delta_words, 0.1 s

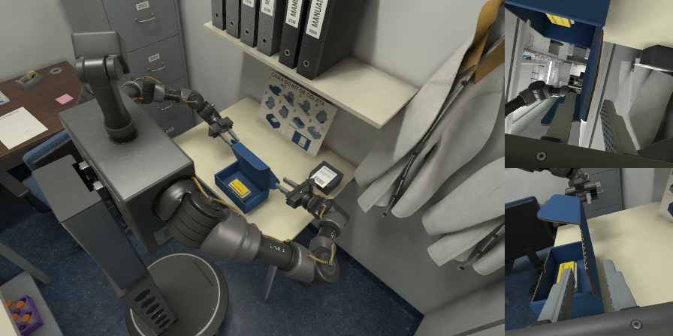R 174 961 717, -64 23 73, 75 -1 66, 35. L -34 967 951, 65 22 -73, 75 0 67, 30. Base. Camera 1138, 4 77 64, 100 -5 0

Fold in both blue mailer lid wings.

R left 14 down 6 away 14 tipaway 0 L left 1 near 1 tipaway 0 B500500500
